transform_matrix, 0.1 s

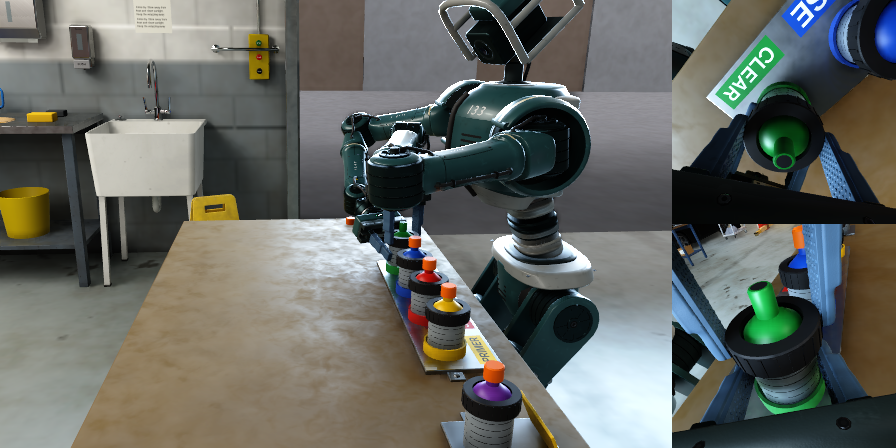R 263 54 47, -37 87 -33, 92 39 0, 56. L 261 60 88, 0 0 -100, 85 53 0, 68. Base. Camera 507 1292 490, -8 -95 -29, -100 8 1
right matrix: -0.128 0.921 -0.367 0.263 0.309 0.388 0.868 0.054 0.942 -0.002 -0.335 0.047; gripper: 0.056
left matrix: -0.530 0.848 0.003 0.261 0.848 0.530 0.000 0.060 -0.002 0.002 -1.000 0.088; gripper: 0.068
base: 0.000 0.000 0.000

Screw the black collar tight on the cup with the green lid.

right matrix: -0.129 0.921 -0.368 0.263 0.310 0.390 0.867 0.054 0.942 -0.002 -0.336 0.047; gripper: 0.047
left gripper: 0.079
